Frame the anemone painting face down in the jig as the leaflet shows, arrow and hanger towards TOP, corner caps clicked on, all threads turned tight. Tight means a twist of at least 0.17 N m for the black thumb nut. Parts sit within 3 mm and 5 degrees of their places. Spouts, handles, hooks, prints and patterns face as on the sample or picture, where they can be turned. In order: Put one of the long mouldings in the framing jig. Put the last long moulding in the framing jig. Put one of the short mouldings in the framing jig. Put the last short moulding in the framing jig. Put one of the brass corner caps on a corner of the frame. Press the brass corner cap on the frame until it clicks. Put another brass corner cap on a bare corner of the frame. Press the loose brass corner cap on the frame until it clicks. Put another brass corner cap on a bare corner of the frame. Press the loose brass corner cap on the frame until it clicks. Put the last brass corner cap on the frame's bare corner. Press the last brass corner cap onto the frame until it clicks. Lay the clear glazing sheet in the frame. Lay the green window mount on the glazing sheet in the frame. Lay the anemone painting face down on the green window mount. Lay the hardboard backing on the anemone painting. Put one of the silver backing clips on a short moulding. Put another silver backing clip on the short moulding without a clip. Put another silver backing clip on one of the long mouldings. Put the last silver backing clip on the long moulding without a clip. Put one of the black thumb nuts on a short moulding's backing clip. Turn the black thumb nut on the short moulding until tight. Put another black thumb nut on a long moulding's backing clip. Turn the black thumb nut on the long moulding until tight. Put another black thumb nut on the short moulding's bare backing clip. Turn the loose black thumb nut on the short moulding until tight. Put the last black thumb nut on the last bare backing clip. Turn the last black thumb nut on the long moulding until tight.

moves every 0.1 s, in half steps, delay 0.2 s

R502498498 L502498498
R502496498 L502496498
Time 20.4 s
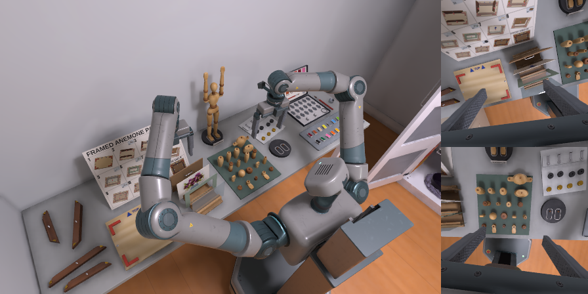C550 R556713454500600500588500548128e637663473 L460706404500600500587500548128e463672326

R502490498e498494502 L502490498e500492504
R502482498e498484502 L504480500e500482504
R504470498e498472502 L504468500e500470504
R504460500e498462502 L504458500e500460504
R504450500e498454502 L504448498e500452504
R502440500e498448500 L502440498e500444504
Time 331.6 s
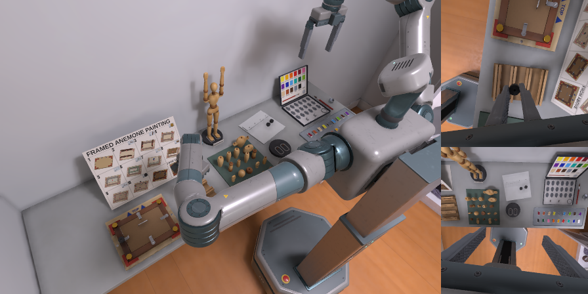C550 R594636491500600500588500547128e676587509 L477744398500600500415500553023e493655317

L420496386500446502500
L422498386498446502500
L424502388498446502500
L424508392500446500500
L428522396500446500500
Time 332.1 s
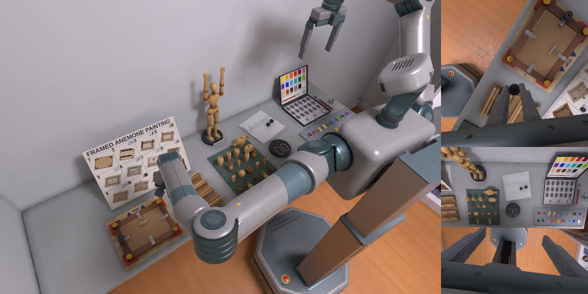C550 R594636491500600500588500547128e676587509 L461744376501600500402500519023e502648307

L431540403500448502500
L439560409498448502500e494516504
L444574418498450502500
L453574432498456502500
L464562447500464502500
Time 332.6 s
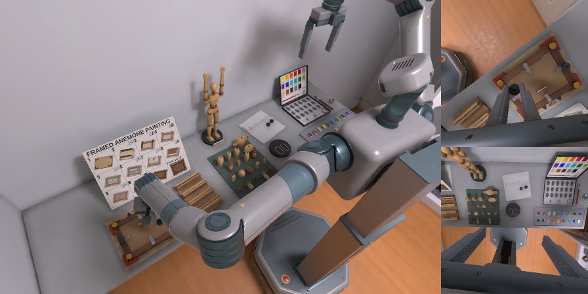C550 R594636491500600500588500547128e676587509 L447749357501600501402501483023e504646305

L478540466500476502500
hold
hold
hold
hold
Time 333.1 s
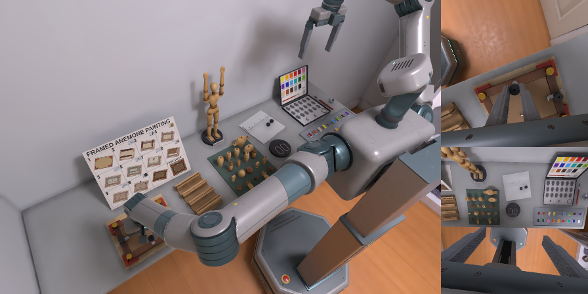C550 R594636491500600500588500547128e676587509 L440761347500600500408501460023e502650307

hold
hold
hold
hold
L504498502
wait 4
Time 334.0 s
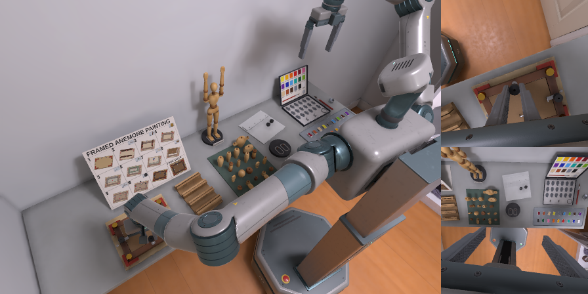C550 R594636491500600500588500547128e676587509 L440761347500600500408500460023e502650307

L502512504
L499530510
L499544510
L500546506
L500540500
L502530500
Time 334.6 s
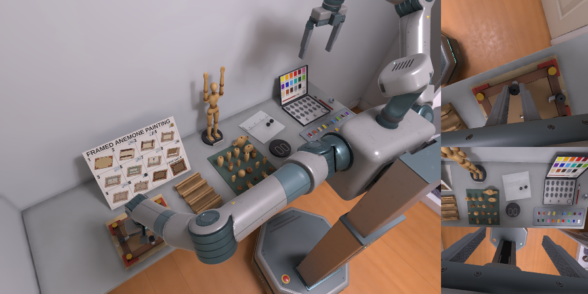C550 R595636491500600500588500547128e676587509 L440765348500600500408501460023e500652309

L502524498
L504520500
L502514500
hold
hold
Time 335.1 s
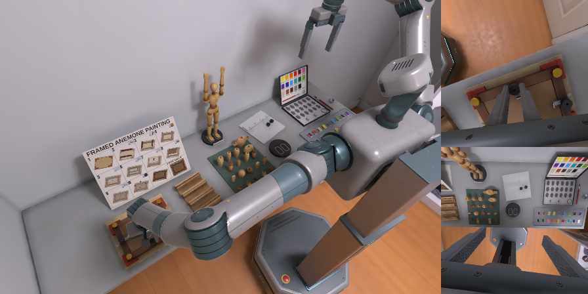C550 R594636491500600500588500547128e676587509 L439772348500600500408500460023e498654311

hold
hold
L502500498500546500500
L502498498500592500500
L502498498500632500500e502508496
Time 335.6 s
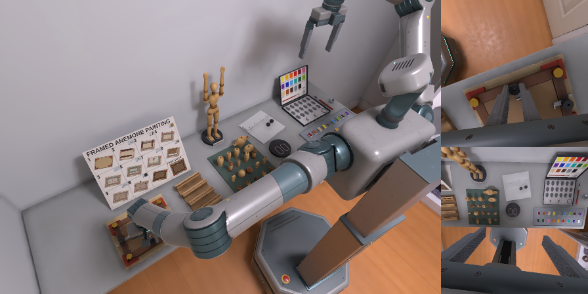C550 R595636491500600500588500547128e676587509 L439773348500600500408500460023e497654312

L502498498500646502500
L502498498500652500500
L502498498500654500500
L502498500500654500500e500512498
L502498500500654500500
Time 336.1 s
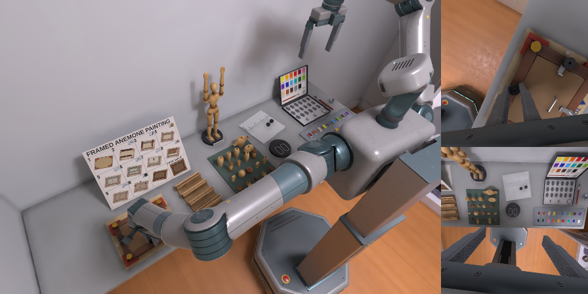C550 R594636491500600500588500547128e676587509 L439773348500600500410500544023e498655311

L502498500502654500500
L502498500502654500500
L502498500500654500500
L502498500500654500500e500512498
L502498500500654500500
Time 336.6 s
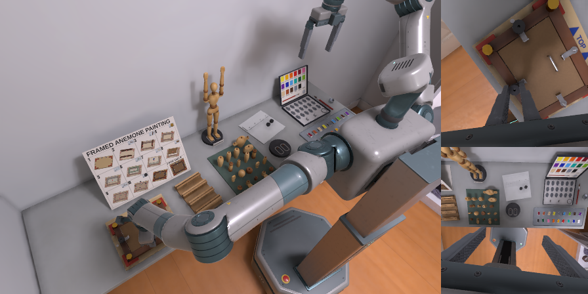C550 R594636491500600500588500547128e676587509 L439773348500600500492500600023e498656310

L502498498500654500500
L502498498500654500500
L502498498500654500500
L502498500500654500500e500512498
L502498500500654500500
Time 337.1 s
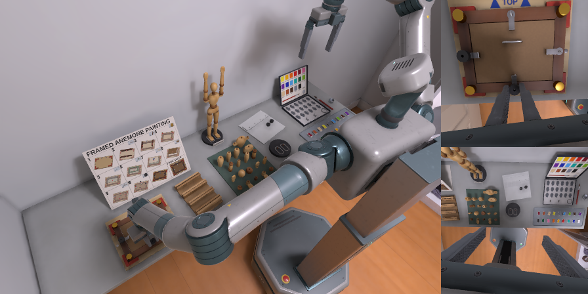C550 R594636491500600500588500547128e676587509 L439773348500600500581500558023e499657310

L502498500500654500500
L502498500500654500500
L502498498500654500500
L502498498500654500500
L502498498500654500500e500512498
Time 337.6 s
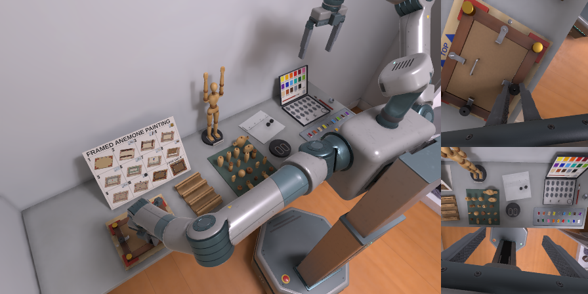C550 R594636491500600500588500547128e676587509 L439773348500600500592500460023e499658309

L502498498500654500500
L502498498500654500500
L502498498500646500500
L502498500500608500500
L502498500500564500500
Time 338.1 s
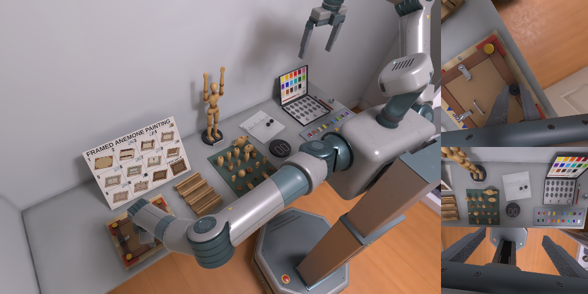C550 R594636491500600500588500547128e676587509 L439773348500600500512500401023e499659308

hold
hold
hold
hold
L502498498500500500511
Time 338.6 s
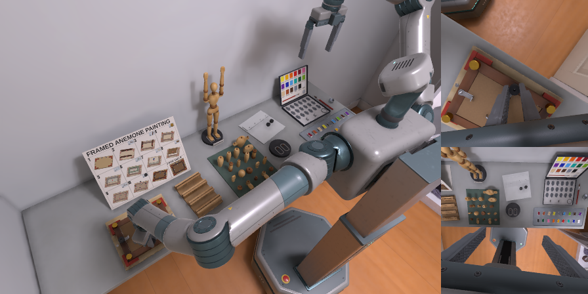C550 R594636491500600500588500547128e676587509 L439773348500600500475500403023e499659308

hold
hold
hold
L504496500500492500500
L504496500500454500500
L502496500500410500500e498504502
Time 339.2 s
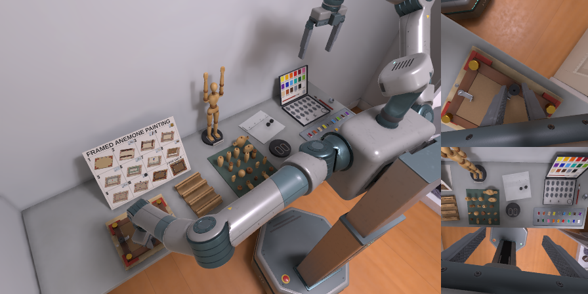C550 R594636491500600500588500547128e676587509 L439773348500600500475500403034e499659308

L502498500500374500500
L502498500500356500500
L502498498498348500500
L502498500498346500500
L502496500498346500500e498498504
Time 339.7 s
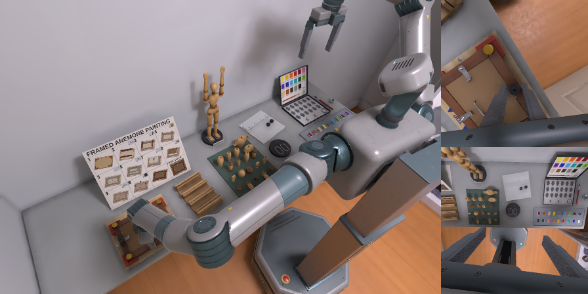C550 R594636491500600500588500547128e676587509 L439773348500600500530500405034e499659308

L502496500500346502500
L502498498500346502500
L502498498500346500500
L502498498500346500500
L502496500500346500500e496498506
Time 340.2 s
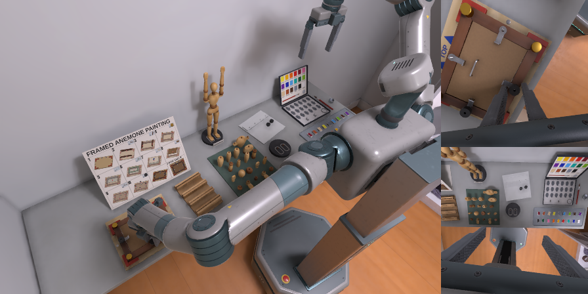C550 R594636491500600500588500547128e676587509 L439773348500600500597500477034e499658309

L502496500500346500500
L504496500500346500500
L504498500500346500500
L502498500500348500500e498498504
L502498500500348500500
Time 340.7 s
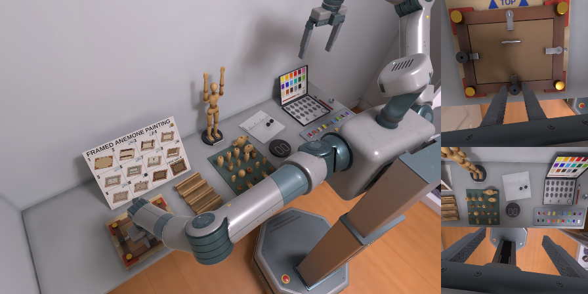C550 R594636491501600500588500547128e676587509 L439773348500600500569500572034e499657310

L502498498500346500500
L502498498500346500500
L502498498500346500500e496498506
L502496500500346500500
L502496500500346500500
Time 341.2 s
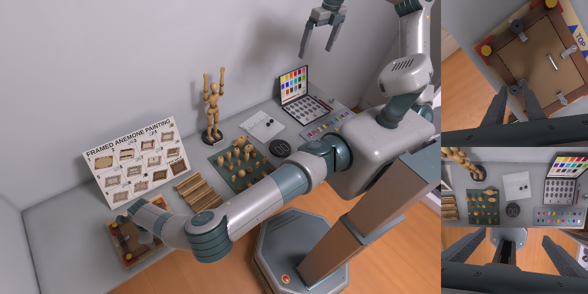C550 R594636491500600500588500547128e676587509 L439773348500600500474500597034e498656310

L502496500500346500500
L502498500500346500500e498498504
L502498498500346500500
L502496500500354502500
L502496498500392502500
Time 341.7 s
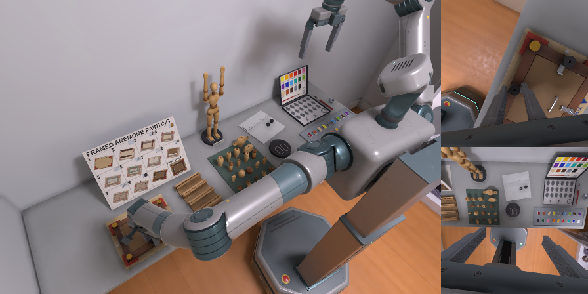C550 R594636491500600500588500547128e676587509 L439773348501600500404501527034e497655311

hold
L502498498500474500500
L504498500500492500467
hold
hold
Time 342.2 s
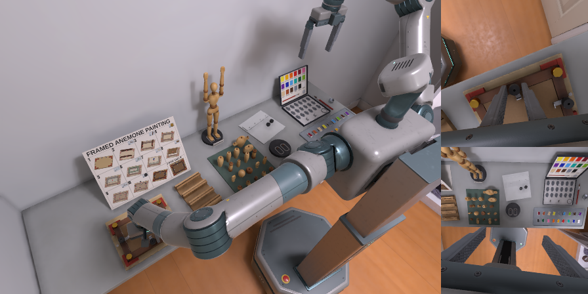C550 R594636491500600500588500547128e676587509 L439773348500600500408500461034e497654312

hold
L502498500500508500500
L502498500500546500500
L502498500500590500500e502510496
L502498500500626500500
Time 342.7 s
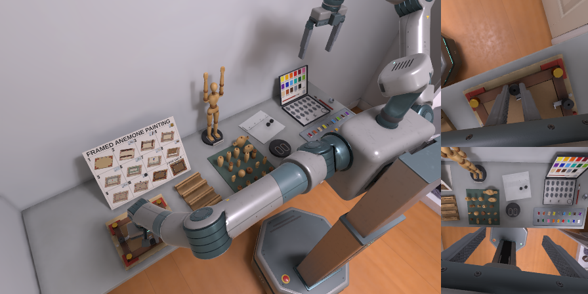C550 R594636491500600500588500547128e676587509 L439773348500600500408500462023e497654312

L502498500500644500500
L502498500500650500500
L502498500500654500500
L502498500500654500500e500510498
L502498500500654500500
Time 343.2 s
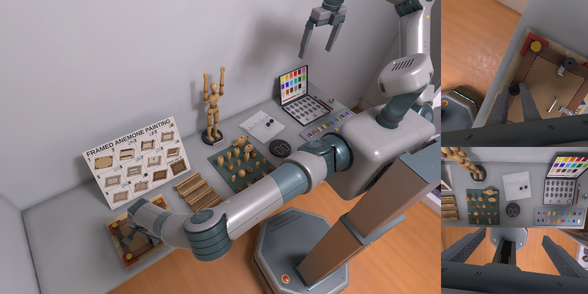C550 R594636491500600500588500547128e676587509 L439773348500600500410500544023e498655311

L502498498500654500500
L502498498500654500500
L502498498500654500500
L502498498500654500500e500512498
L502498498500654500500
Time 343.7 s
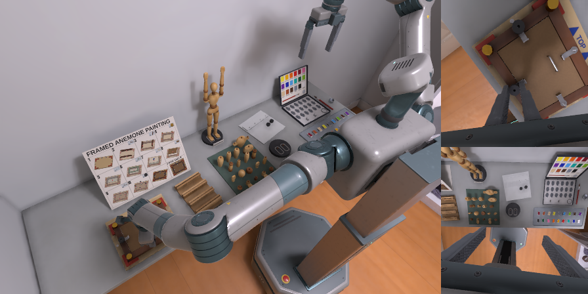C550 R594636491500600500588500547128e676587509 L439773348500600500492500600023e498656310

L502498498500654500500
L502498498500654500500
L502498498500654500500
L502498498500654500500e500512498
L502498498500654500500
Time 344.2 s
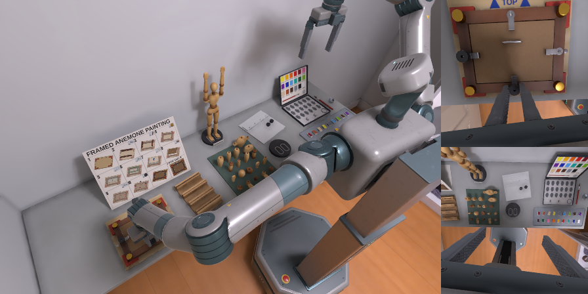C550 R595636491500600500588500547128e676587509 L439773348500600500582500558023e498657310

L502498498500654500500
L502498498500654500500
L502498498500654500500
L502498500500654500500
L502498500500654500500e500508500
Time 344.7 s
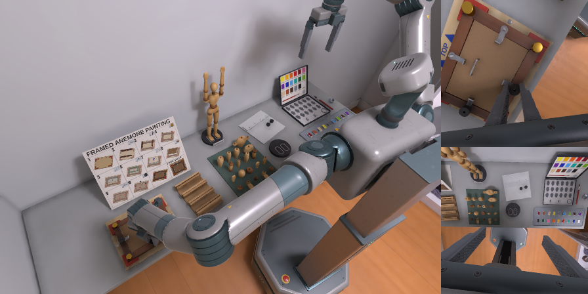C550 R594636491500600500588500547128e676587509 L439773348500600500591500459023e499658309

L502498500500654500500
L502498500500654500500
L502498500500646500500
L502498500500608500500
hold
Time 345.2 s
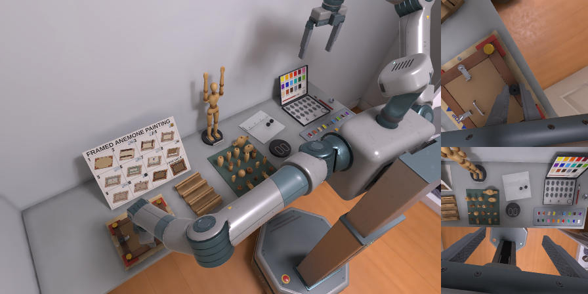C550 R594636491500600500588500547128e676587509 L439773348500600500512500401023e499659309

hold
hold
hold
hold
L502498500502502500510
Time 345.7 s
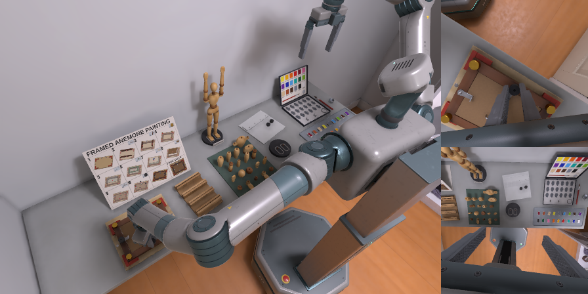C550 R594636491500600500588500547128e676587509 L439773348500600500475500403023e499659309

hold
hold
hold
L502496498500492502500
L504496498500454502500e498508500
L504496498500408500500
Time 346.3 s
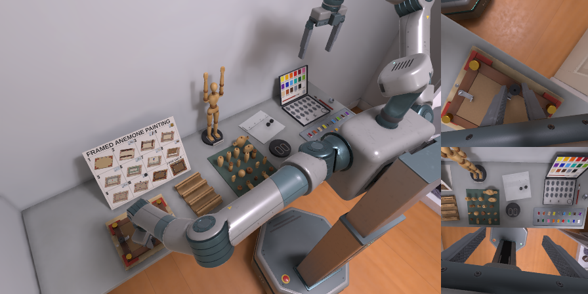C550 R594636491500600500588500547128e676587509 L439773348501600500475501403033e499659309

L502498500500372500500
L502498500500356500500
L502498500500350500500
L502496500500348500500e496502504
L502496500500346500500
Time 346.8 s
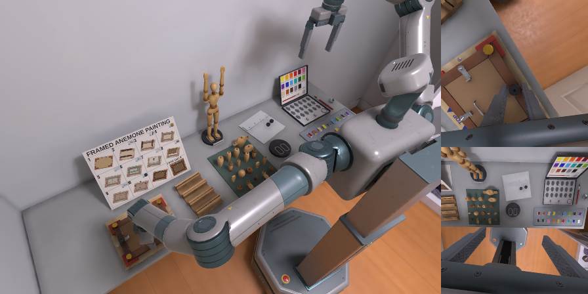C550 R594636491500600500588500547128e676587509 L439773348500600500530500405033e499659309

L502498498500346500500
L502498498500346500500
L502498498500346500500
L502496500500346500500e496498506
L504498500500346500500
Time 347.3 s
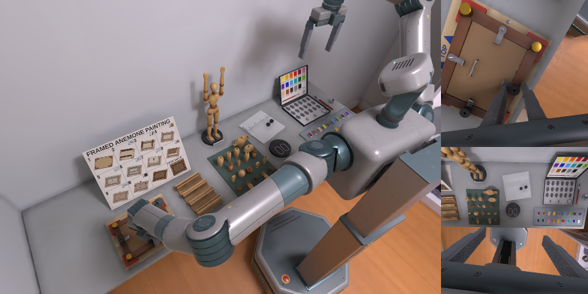C550 R594636491500600500588500547128e676587509 L439773348500600500597500477033e499658309

L504496500500346500500
L502496498500346500500
L502496498500346500500e496498506
L502498500500346500500
L502498500500346500500
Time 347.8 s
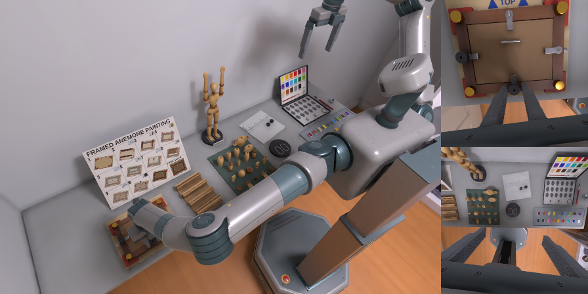C550 R594636491500600500588500547128e676587509 L439773348500600500570500572033e499657310

L502498500500346500500
L502498500500346500500e496500506
L502498500500346500500
L502496500500346500500
L502496498500346500500
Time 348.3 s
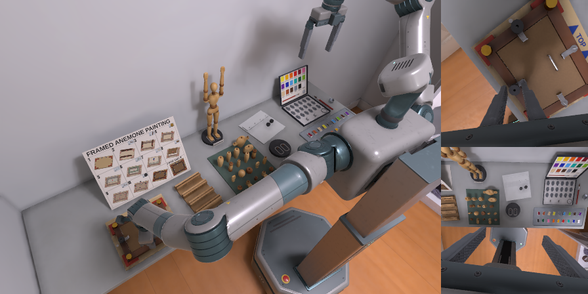C550 R594636491500600500588500547128e676587509 L439773348500600500474500596033e498656311

L502496498500348500500
L504498498500348500500e500496502
L504498498500346502500
L502498500500354502500
L502496500500392502500
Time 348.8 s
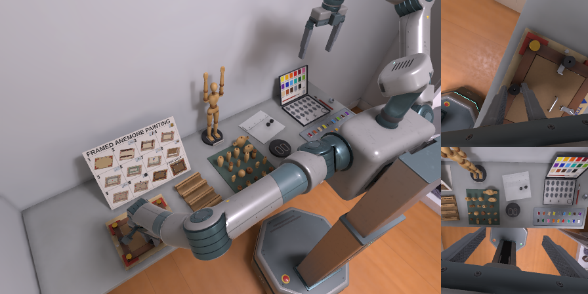C550 R594636491500600500588500547128e676587509 L439773348501600500404501527033e497655311

L502496500500436500500
hold
L502498498500492500467
hold
hold
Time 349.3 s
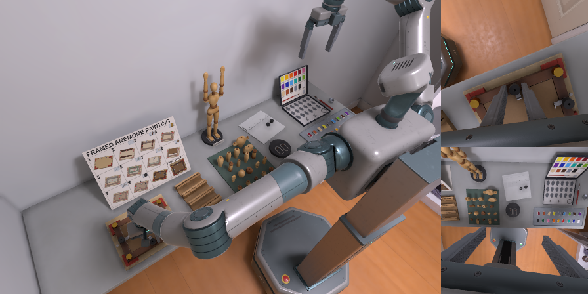C550 R594636491500600500588500547128e676587509 L439773348500600500408500461033e497654312

hold
L502498500500508500500
L502498500500546500500
L502498500500590500500e502510496
L502498500502626500500
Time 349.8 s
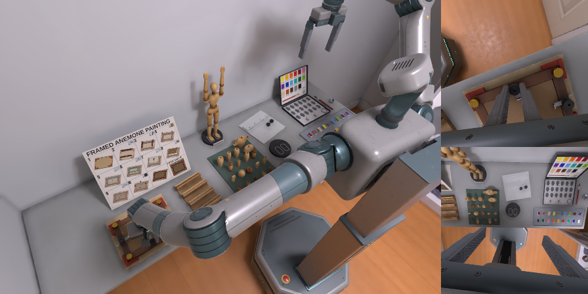C550 R594636491500600500588500547128e676587509 L439773348500600500408500462024e497654312

L502498500502644500500
L502498500502650500500
L502498500500652500500
L502498500500654500500
L502498500500654500500e502510496
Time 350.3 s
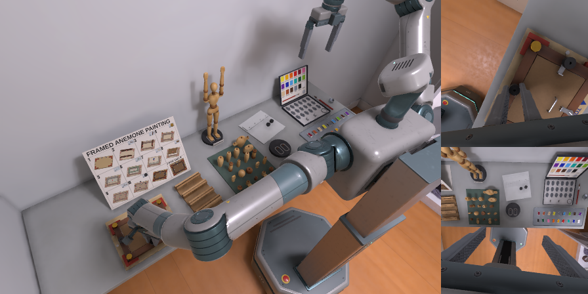C550 R594636491500600500588500547128e676587509 L439773348500600500410500544024e498655311

L502498500500654500500
L502498500502654500500
L502498498500654500500
L502498498500654500500
L502498498500654500500e500512498
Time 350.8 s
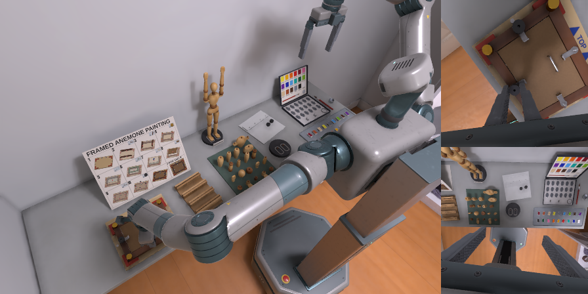C550 R594636491500600500588500547128e676587509 L439773348500600500492500600024e498656310

L502498500500654500500
L502498500500654500500
L502498500500654500500
L502498500500654500500
L502498498500654500500e500506500
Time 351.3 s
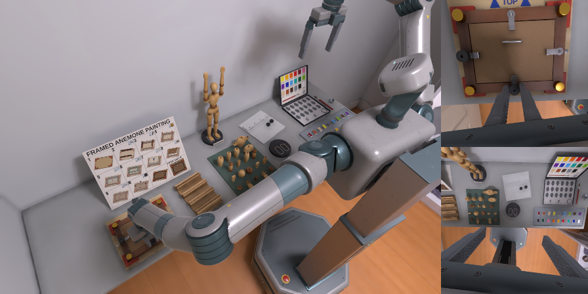C550 R594636491500600500588500547128e676587509 L439773348500600500581500558024e498657310

L502498498500654500500
L502498498500654500500
L502498498500654500500e502510496
L502498498500654500500
L502498500500654500500
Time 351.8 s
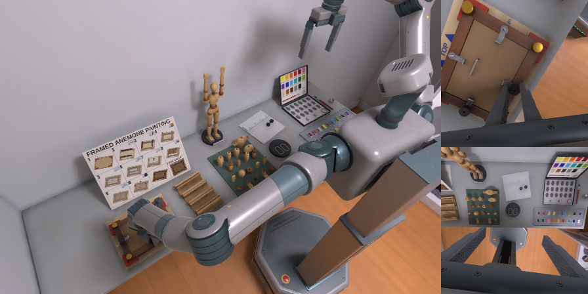C550 R594636491500600500588500547128e676588509 L439773348500600500592500460024e499658309

L502498500500654500500
L502498500500654500500
L502498500500646500500e500506500
L502498500500608500500
L502498498500564500500
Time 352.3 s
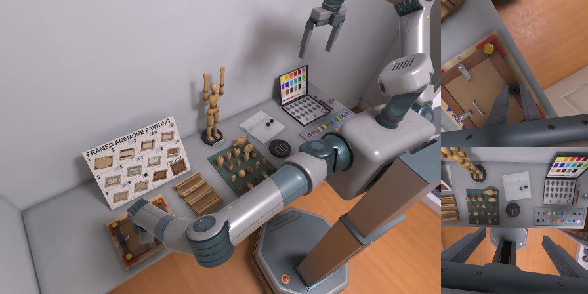C550 R594636491500600500588500547128e676587509 L439773348500600500512500401024e499659309

hold
hold
hold
hold
L502498500500500500510
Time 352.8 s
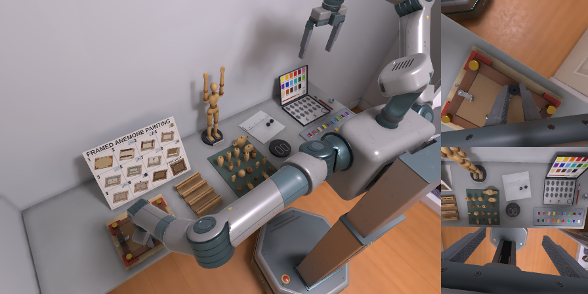C550 R594636491500600500588500547128e676587509 L439773348500600500475500403024e499660308

hold
hold
hold
L504496500500492500500
L504496498500454500500
L502498498500410500500
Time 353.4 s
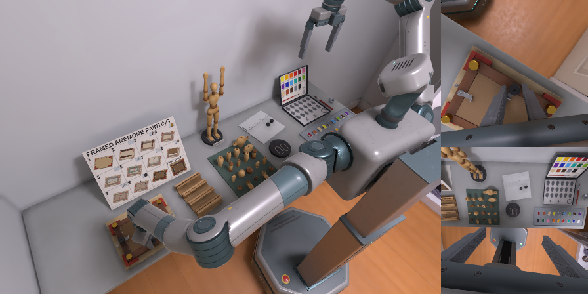C550 R594636491500600500588500547128e676587509 L439773348500600500475500403034e499660309

L502498498500374500500e498502502
L502498500500356500500
L502496500500348502500
L502496500500346500500
L502496500500346500500
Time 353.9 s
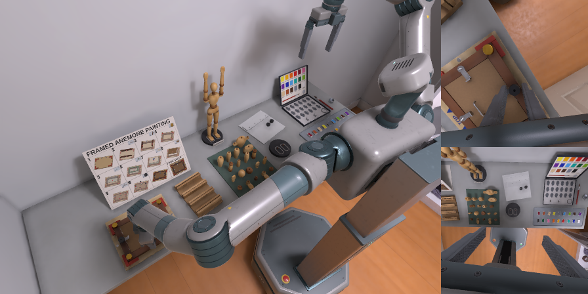C550 R594636491500600500588500547128e676587509 L439773348501600500530500405034e499659309

L502498500500346500500e493500508
L502498500498346500500
L502498498498346500500
L502498498500346500500
L502496500500346500500e498496504
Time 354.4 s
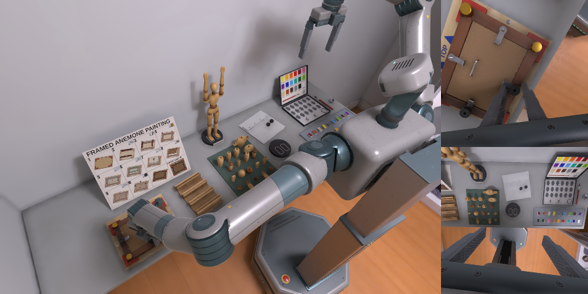C550 R594636491500600500588500547128e676587509 L439773348500600500597500477034e499658309

L504496500500346500500
L504496500500346500500
L502498498500346500500
L502498498500348500500e498498504
L502498500500348500500
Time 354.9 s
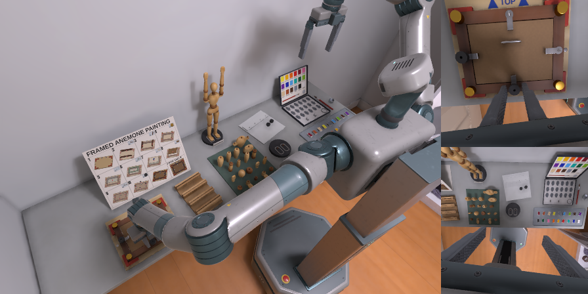C550 R594636491500600500588500547128e676587509 L439773348500600500569500572034e498657310

L502496500500346500500
L502496500500346500500
L502498498500346500500e498498504
L502498500500346500500
L502498500500346500500
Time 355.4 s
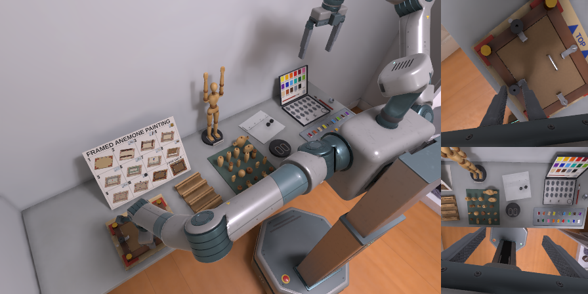C550 R594636491500600500588500547128e676587509 L439773348500600500474500597034e498656311

L502496498500346500500
L502496498500346500500e498496504
L502498498500346500500
L502498500500354502500
L502498500500392502500
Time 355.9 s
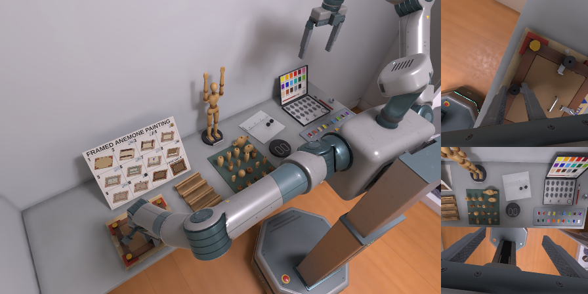C550 R594636491500600500588500547128e676587509 L439773348501600500404501527034e497655311

hold
L502496498500474500500
L502496498500492500466
hold
hold
